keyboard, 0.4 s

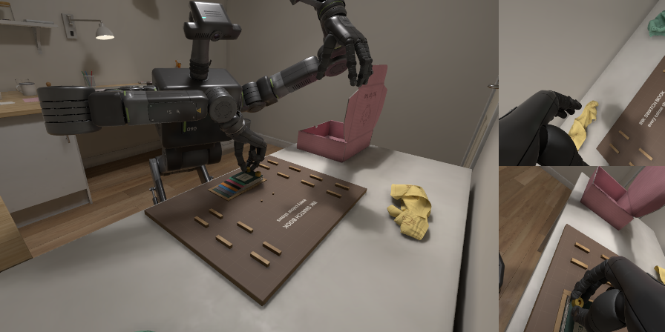R 6 317 687, -1 100 0, 79 1 61, 7, tips 13 36 124, 24 56 125, 7 60 126, -10 40 64, -22 39 58. L 215 54 654, 0 100 0, -47 0 88, 96, tips 15 12 123, 21 -106 124, 4 -106 125, -13 -107 122, -28 -104 102. Camera 1121, 2 42 91, 100 -4 0

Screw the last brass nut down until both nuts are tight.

R> w1 e32 x7 thumb 1 6 -2 index 0 -2 -1 middle -1 -4 -2 ring 0 0 -3 little 1 1 -2
